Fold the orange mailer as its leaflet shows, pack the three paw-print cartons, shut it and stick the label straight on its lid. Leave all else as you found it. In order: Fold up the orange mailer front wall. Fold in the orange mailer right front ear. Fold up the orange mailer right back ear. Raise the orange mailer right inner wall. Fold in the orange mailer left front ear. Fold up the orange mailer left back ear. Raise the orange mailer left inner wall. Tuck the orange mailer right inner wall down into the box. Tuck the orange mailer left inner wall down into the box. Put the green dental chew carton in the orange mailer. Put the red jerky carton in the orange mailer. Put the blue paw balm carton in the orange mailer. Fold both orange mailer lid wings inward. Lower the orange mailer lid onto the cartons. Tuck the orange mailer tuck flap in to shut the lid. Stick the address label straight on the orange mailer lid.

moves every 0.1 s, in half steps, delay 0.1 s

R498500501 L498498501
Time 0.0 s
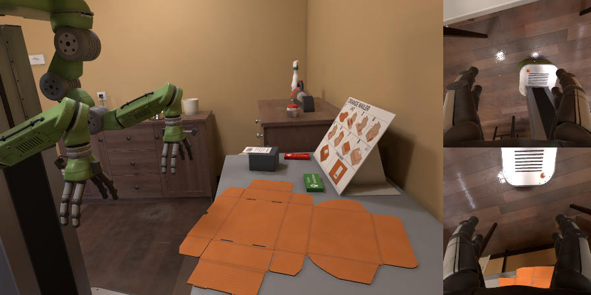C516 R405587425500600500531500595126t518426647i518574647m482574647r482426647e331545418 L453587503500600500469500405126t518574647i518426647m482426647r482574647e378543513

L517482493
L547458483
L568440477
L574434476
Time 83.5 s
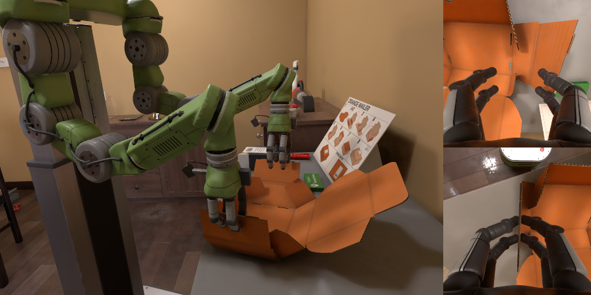C516 R500582386503600508535491593000t518499644i518512646m482510646r482496643e430546407 L540577463495599487535514593069t518543647i518458646m482457647r482543647e473537497

R510506528451500519500
R510506530451500519500
R508510531451500517500
R509514533447500518500
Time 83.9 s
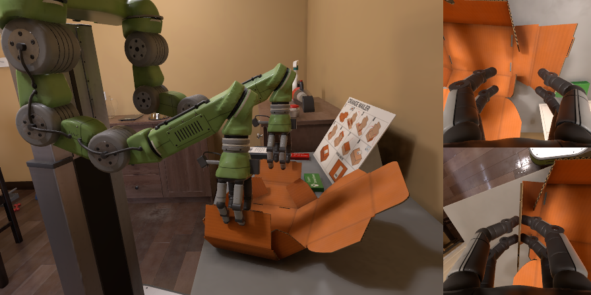C516 R502582391488595469533533589000t518499644i518512646m482510646r482496643e436543416 L540577463495599487535514593069t518543647i518458646m482457647r482543647e473537497

R508520531446500521500
R507522525451500519500
R503518518464500514500
R501510510479500506500
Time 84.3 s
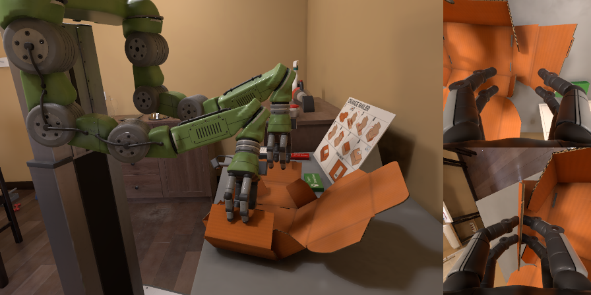C516 R504585396477575438526566571000t518499644i518512646m482510646r482497643e443541424 L540577463495599487535514593069t518543647i518458646m482457647r482543647e473537497

Re510468508
R496502501
R496502499500500500500
hold
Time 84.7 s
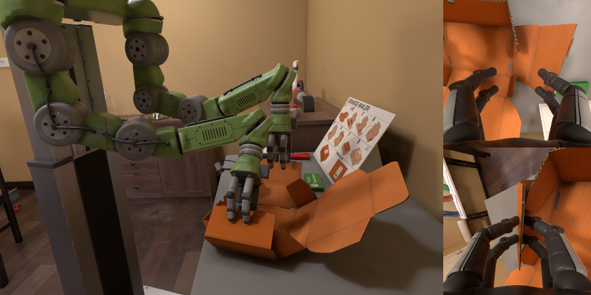C516 R504585397476571434525570567000t518499644i518512646m482511646r482497643e443541425 L540577463495599487535514593069t518543647i518458646m482457647r482543647e473537497

hold
hold
hold
hold
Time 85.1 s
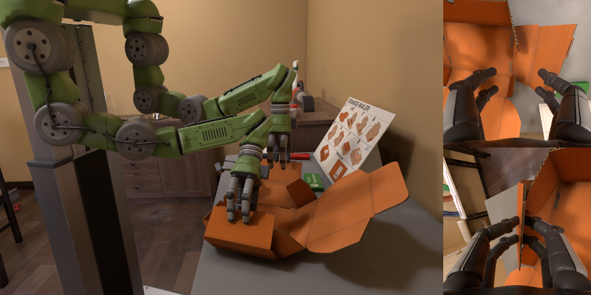C516 R504586397475571434524571567000t518499644i518512646m482511646r482497643e443541425 L540577463495599487535514593069t518543647i518458646m482457647r482543647e473537497

hold
Rt500500499i500492497m500492497r500501499
Rt500500501i500499500m500499500r500501500
Rt500499500i500501500m500501500r500499500
R499496502i500502500m500503500r500500499
R501488510t500500499i500503500m500503500r500499499
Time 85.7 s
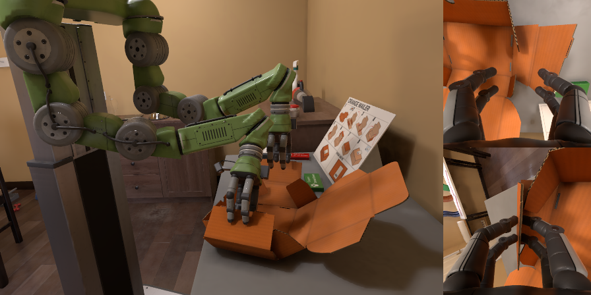C516 R504586397475571434524571566001t518496645i518513646m482511647r482494644e443541425 L540577463495599487535514593069t518543647i518458646m482457647r482543647e473537497

R505478517t500499499i500503500m500503500r500499499
R509470527t500487500i500508500m500508500r500489501
R510468537505502497500t500478501i500513500m500513500r500480502
R509472541528504488500t500474501i500517500m500517500r500471502
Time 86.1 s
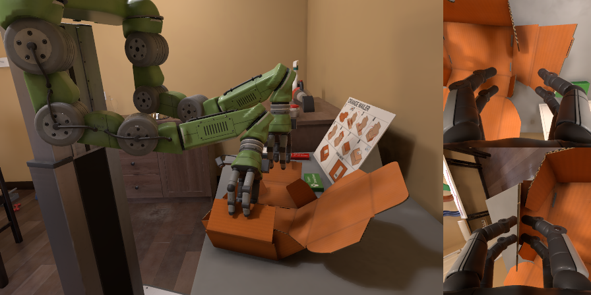C516 R505582400476571434524571566008t518492644i518516646m482515646r482491644e445538426 L540577463495599487535514593069t518543647i518458646m482457647r482543647e473537497

R508476545552506478500t500480501i500519500m500519500r500471501
R505482542566508474500t500487501i500514500m500514500r500484501
R505490540567508474500i500507500m500508500r500495501
R505508536556504479500i500502500r500502501 L500500494502500499500
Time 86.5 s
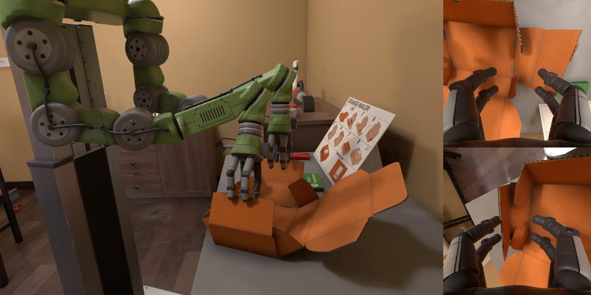C516 R508578410484590459535544583056t518464646i518536647m482535647r482460646e442535424 L540577464495599487535514593069t518543647i518458646m482457647r482543647e473537497

R507530533543502482500r500503500 L507502488506502498500
R508554529532500487500 L513504480509504495500
R507570525526500489500 L518508474511504495500
R503576518518500491500r500502500 L519512470511504495500
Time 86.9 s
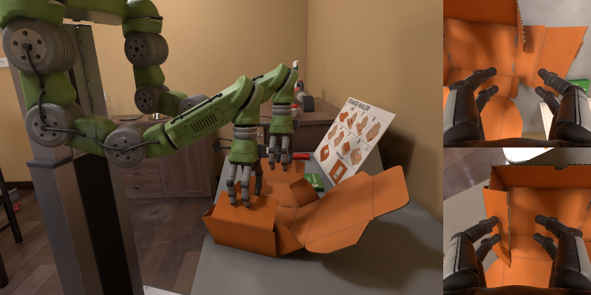C516 R510584418496600491540509591061t518462646i518538647m482538647r482461646e439545420 L541578461496599491536510593069t518543647i518458646m482457647r482543647e475537495

R499582511 L518512468511504495500
R495604505507500502500r500501502 L514516469509504495500
R507504496502500499500t500505501i500495499m500495499r500506502 L504502501499500502500
Rt500509501i500489499m500489499r500512501
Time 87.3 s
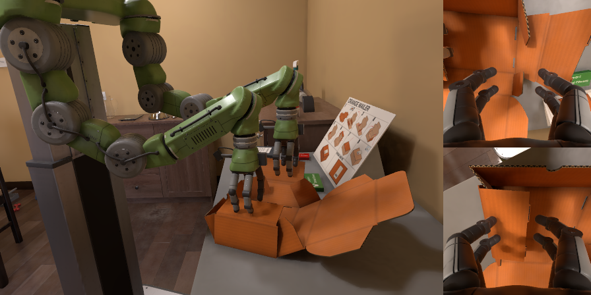C516 R512588421501600494540505591064t518458645i518538647m482538647r482460644e440551420 L544580456499600498539502592069t518543647i518457646m482457647r482543647e479536489

R505504497t500513499i500483497m500484497r500518499
Rt500512499i500487498
Rt500512499i500486498m500488498r500517498
R492506500t500512498i500486497m500490498r500514498
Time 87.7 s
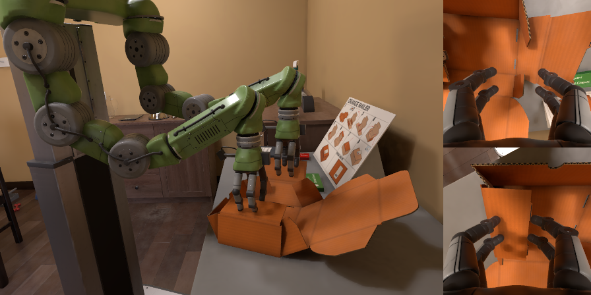C516 R514588421501600494541505591048t519466646i518529646m482526645r482470645e440551420 L545580457497600496538505592069t518543647i518457646m482457647r482543647e478536491

R494506500t500512498i500485497m500490498r500510498
R496504499
hold
R495502497
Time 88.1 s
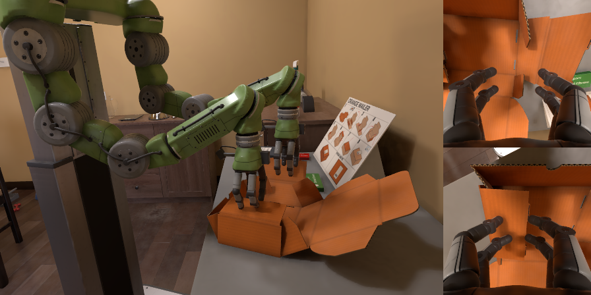C516 R514587421501600495540504591038t519471645i518525646m482520644r482484643e440550420 L544579457497600496538505592069t518543647i518457646m482457647r482543647e478536491

Rt500511498i500487496m500491498r500503500
R495500497
R495500497t500511499i500487497r500504500
R496500499t500509499i500488497m500492498r500504500
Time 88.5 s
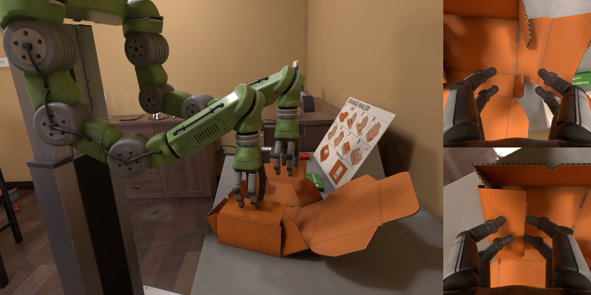C516 R514586421501600496540503591027t519477644i518520645m482515644r482486643e440550420 L544579457497600496538505592069t518543647i518457646m482457647r482543647e478536491

R496500499t500507499i500488496m500493498r500505499
R495496497t500502500i500495499m500501501r500497502
R495488497t500500501i500498500m500504502r500494502
R497478497t500498502i500501501m500506503r500493503
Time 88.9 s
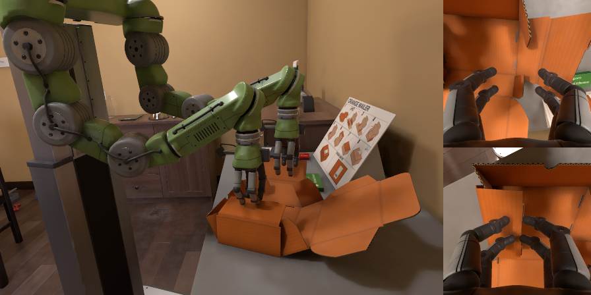C516 R513585421502600496540503591020t519481644i518516644m482512643r482489643e440549420 L544579457497600496538505592069t518543647i518457646m482457647r482543647e478536491

R498472499t500496502i500508502m500511503r500488503
R498470501t500491501i500513502m500514502r500483503
R496470501501500502500t500487500i500517501m500517501r500477501
R497468503t500486500i500516500m500516500r500476499 L498500501
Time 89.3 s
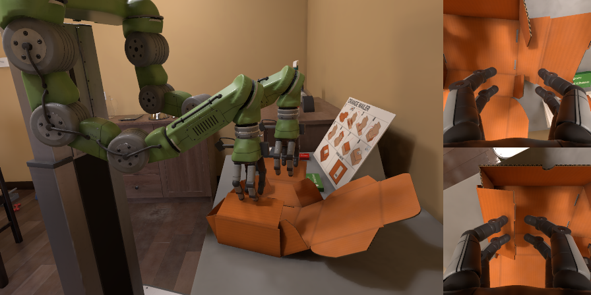C516 R513580421502600496541503591035t519474646i518525646m482524646r482473647e441545420 L544579457497600496538505592069t518543647i518457646m482457647r482543647e478536491

R497466505502500501500t500490500i500511500m500511500r500487499
R496466507504500501500t500494500r500498500
R494466508507498502500t500498500r500505500
R493472506
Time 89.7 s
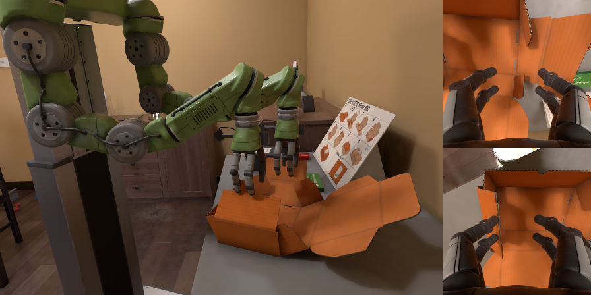C516 R513573422501600498540501591061t519461646i518537646m482537646r482458646e441538420 L544580457497600496538505592069t518543647i518457646m482457647r482543647e478536491

R497484503t500501500r500503500e498472499 Le502502499
hold
R498498501
hold
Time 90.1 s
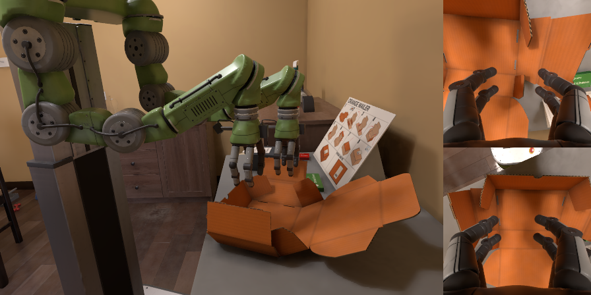C516 R513570423500600500540500592061t519461646i518538646m482538646r482462646e440534420 L544579457497600496538505592069t518543647i518457646m482457647r482543647e478536491

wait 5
R498498499
hold
R496498499
hold
hold
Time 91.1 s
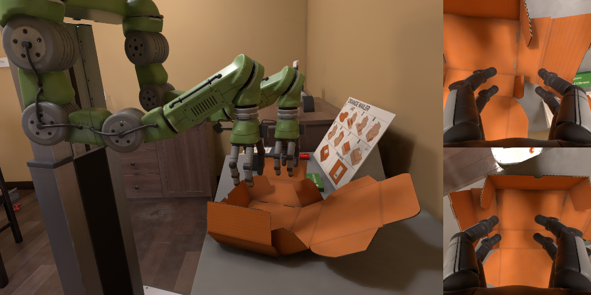C516 R512570423500600500540500592060t519462646i518538646m482538646r482462646e440534419 L544580457497600496538505592069t518543647i518457646m482457647r482543647e478536491

R504542507500504500500e502524501 L514500496501502498500e502498499
R510586514500508500500e502522501 L529500492505506497500e525492485
R508610514 L534504489505508497500
R507606511501504498500 L530504488505506497500
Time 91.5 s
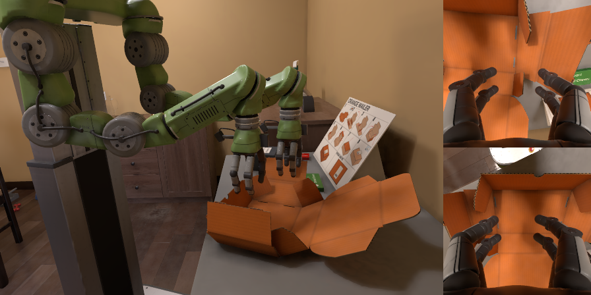C516 R513579424499600500542501591060t519462646i518538646m482538646r482462646e440537420 L547580457499600498540503592069t518543647i518457646m482457647r482543647e480536490

R499610504 L518510491503504497500
R496604499 L511510495501504498500
R493584498 L501520496
R498556499 L494530493499500498500
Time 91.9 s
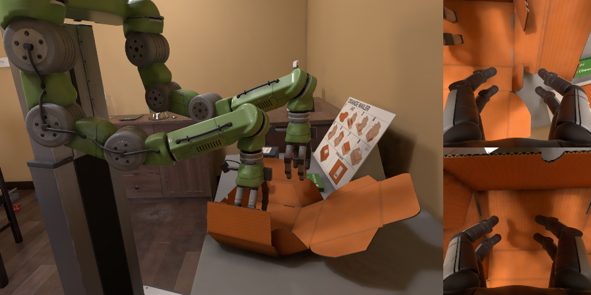C516 R514604425499600500543501590060t519462646i518538646m482538646r482462646e438548420 L553582455500600500544500590069t518543647i518457646m482457647r482543647e484535487

R498538501 L491544490
R498526501 L492550486
R496526499r500501501 L495536489
L500514494
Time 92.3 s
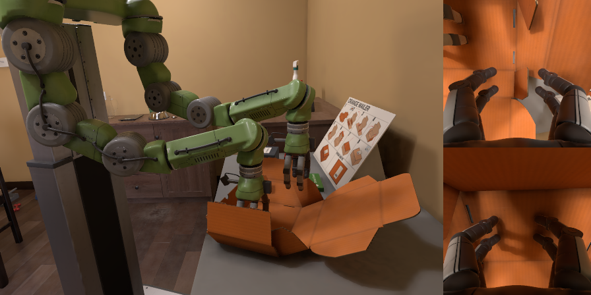C516 R514608425501600500544500590060t519461646i518537646m482537646r482461646e438549420 L551591452500600500543500590069t518543647i518457646m482457647r482543647e483539486

Ri500502501m500502501
Rr500502501
Rt500501501i500502502r500503502
Ri500503502m500503502
Rt500502501 L504500499
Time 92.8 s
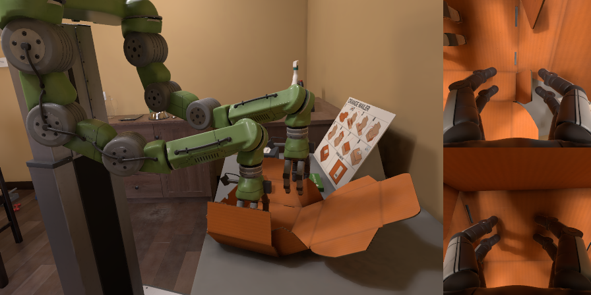C516 R514608425501600500544500590060t519461647i518537646m482537646r482461646e438549420 L551592452501600500543500590069t518543647i518457646m482457647r482543647e483539486

R495528497
Rm500504501r500503501 L504502499
Ri500504502
Ri500504501r500503501
hold
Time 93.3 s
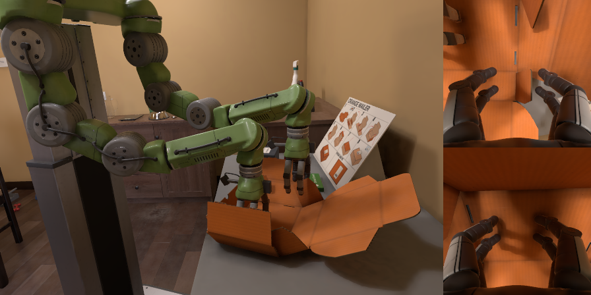C516 R514608425501600500544500590059t519462647i518537647m482537647r482461646e438549420 L551592452501600500543500590069t518543647i518457646m482457647r482543647e483539486

Rt499501499m500504500r500504501
Ri500504501m500505500
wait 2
Rt501499501i500504502
Rm500503501
hold
R496528499i500505502r500504502
Rm500502501
Rt500500499
Rm500501500
Ri500506501r500504501 Li500510500m500508500r500492500
Li500512502m500514501r500487501
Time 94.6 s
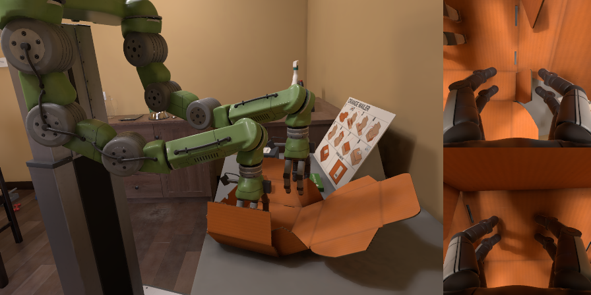C516 R514608425501600500544500590059t519462646i518537647m482539647r482462647e438549420 L551592452501600500543500590068t518543647i518459646m482459647r482541647e483539486

Rt500500501 Lm500519497r500481497
Rm500500501 Li500510502m500519496r500481496
Ri500506501m500499500 Li500512500m500519495r500481495
Li500513500m500518494r500482494
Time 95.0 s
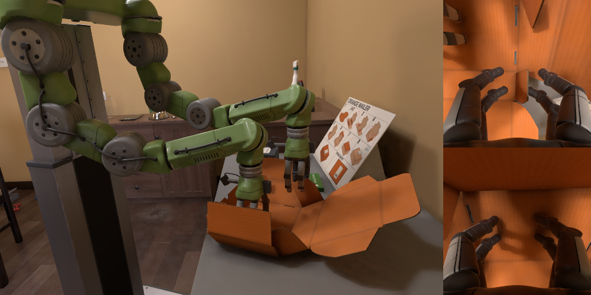C516 R514608425501600500544500590059t519462647i518537647m482540647r482462647e438549420 L551592452501600500543500590056t518543647i518471649m482478644r482522644e483539486

Li500514499m500517494r500484494
Ri500507501 Li500513498m500515493r500485494
Lm500514494r500486495
Rt500500499m500498500r500505501 L502502499m500515492r500486493
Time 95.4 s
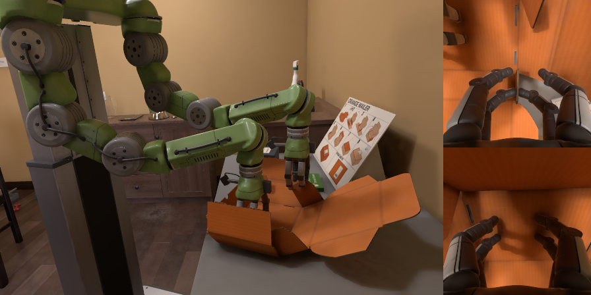C516 R514608425501600500544500590060t519462647i518537646m482540647r482462647e438549420 L551592452501600500543500590039t518543647i518488647m482493639r482508640e483539486

hold
hold
Rm500497500 L486506508
L467510517500502500500
L456516522
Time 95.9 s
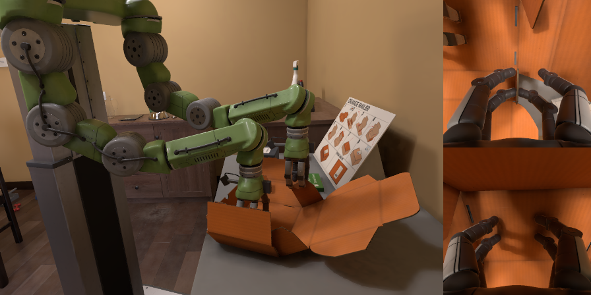C516 R514608425501600500544500590060t519462646i518537646m482539646r482461646e438549420 L550592453501600500543500590037t518543647i518490647m482494639r482507640e482540487

Ri500508501 L458524522
Rt500500501i500508502m500496500 L462532519
L465540518
L471548516
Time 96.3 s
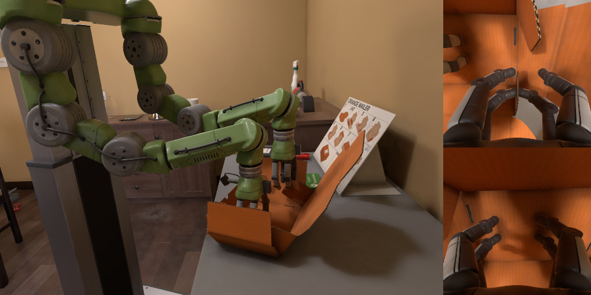C516 R514608425501600500544500590060t519462646i518538646m482539646r482462646e438549420 L542595457502600500544499590037t518543647i518490646m482494639r482508639e473545491

L478550512
L488536508
Rm500501500
Rt500499500m500502500 L504512499
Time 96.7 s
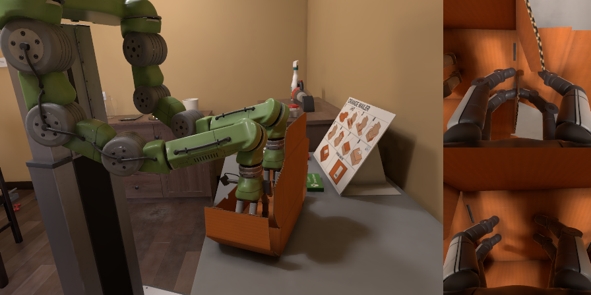C516 R514608425501600500544500590060t519462647i518538646m482536647r482462646e438549420 L536602460502600500544499590037t518543647i518490646m482495638r482508639e468550494

hold
hold
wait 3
R492478500501502502500i500508502
R486426504
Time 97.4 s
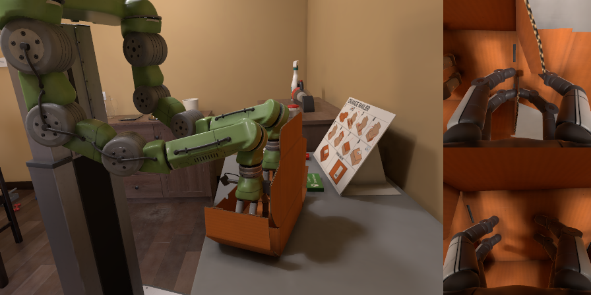C516 R514608425501600500544500590060t519462647i518538646m482538646r482462646e438549420 L536602460502600500544499590037t518543647i518490646m482495638r482508639e468550494

R480384512500500492500i500501500r500499500
R461380525500500484500i500494499r500497499
R441400541503498472500i500493498r500496499
R429430559508498467500
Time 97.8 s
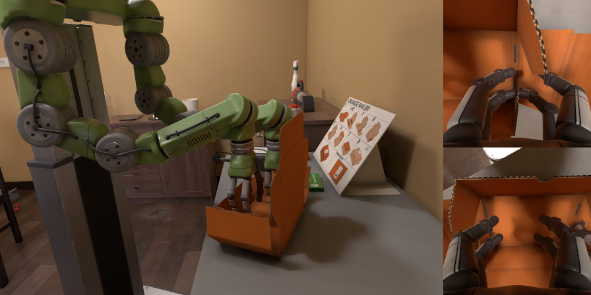C516 R509586428509600500544496590064t519462647i518542648m482538647r482464647e426546421 L537602459502600500544500590037t518543647i518490646m482495638r482508639e468550494

R430474585516496469500
R438510608524494473500
R446536616527492478500
R452550608526492483500
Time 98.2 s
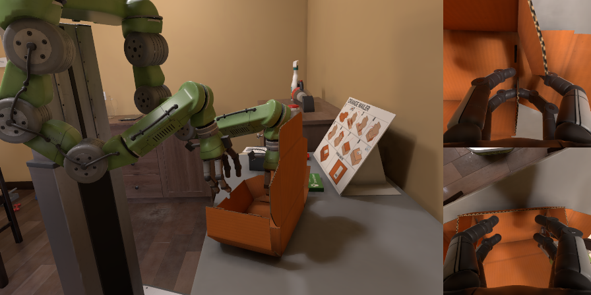C516 R496582447531594513538476589061t519462647i518538646m482538646r482462647e407555419 L537602459501600500544500590037t518543647i518490646m482495638r482508639e468549494

R458564575520494488500
R469574537
R488574509
R509564495
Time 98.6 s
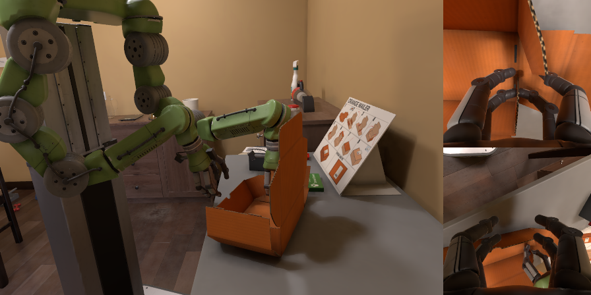C516 R489596460536590523534464587061t519462647i518538646m482538646r482462647e398560416 L537602459501600500544500590037t518543647i518490646m482495638r482508639e468549494

R531540485
R542516480
R544494478
R540482479
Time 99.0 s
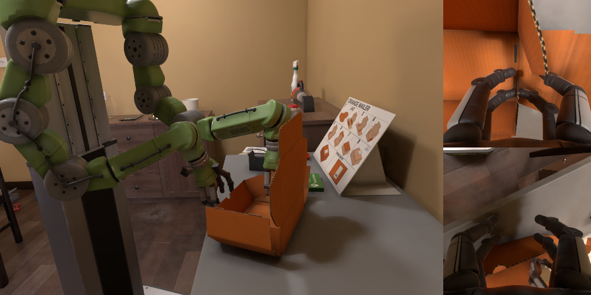C516 R494603457536590524533464587061t519462647i518538646m482538646r482462647e400561417 L537602459501600500544500590037t518543647i518490646m482495638r482508639e468549494

R533482483
R525488487
R512494492
hold
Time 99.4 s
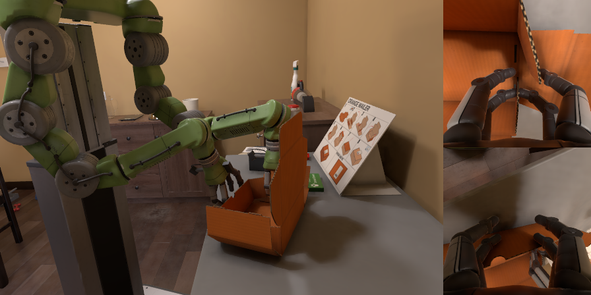C516 R502600453536590524533463587061t519462647i518538646m482538646r482462646e407561419 L537602459502600500544500590037t518543647i518490646m482495638r482508639e468549494

hold
Rr500501500
Lt500490500
Lt500478501
Lt500477500
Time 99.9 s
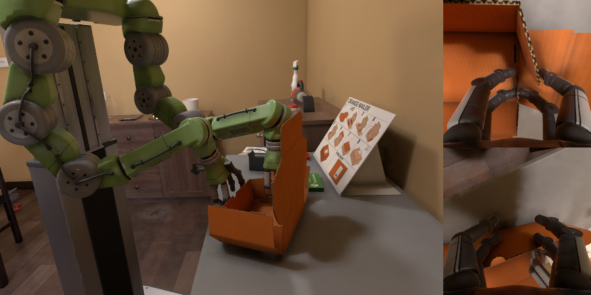C516 R502600453536590524534464587061t519462647i518538646m482538647r482462646e407561419 L537602459501600500544500590035t518541647i518490646m482495638r482508639e468549494

Lt500477498
Lt500477495
hold
hold
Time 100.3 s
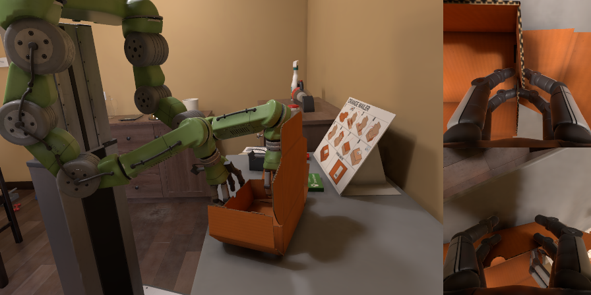C516 R502600453536590524534464587061t519462647i518538646m482538647r482462646e407561419 L537602459501600500544500590002t518507644i518490647m482495638r482508639e468549494

Lt500490497i500502500
hold
Rm500501500r500502500
Lt500498498
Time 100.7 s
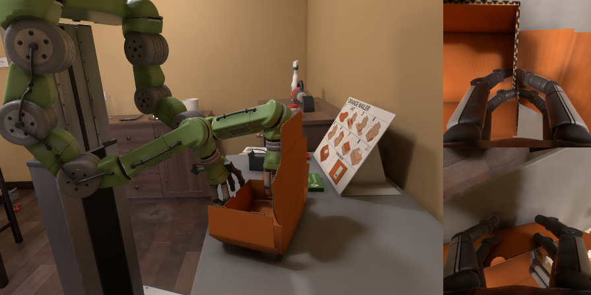C516 R502600453536590524534464587061t519462647i518538646m482538646r482462646e407561419 L537602459501600500544500590000t518502644i518487648m482495638r482508639e468549494

Lt500498497i500508497
Lt500497495i500512495
Lt500495495i500514494
R479500491e478494494 Lt501493495i500514493
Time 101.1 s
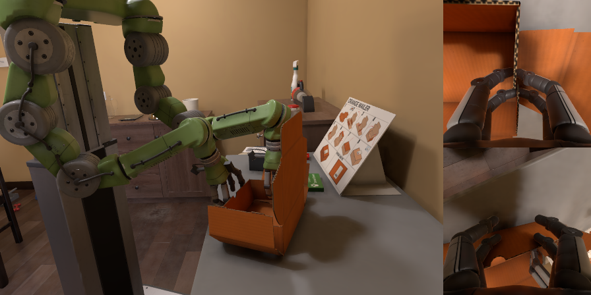C516 R502600453536590524534464587061t519462647i518538646m482538646r482462647e407561419 L537602459501600500544500590000t518504643i518489647m482495638r482508639e468550494

R446502477 Lt501490496i500514494
R430486457499500502500
R438456438496502507500r500499500
R454428430495502512500
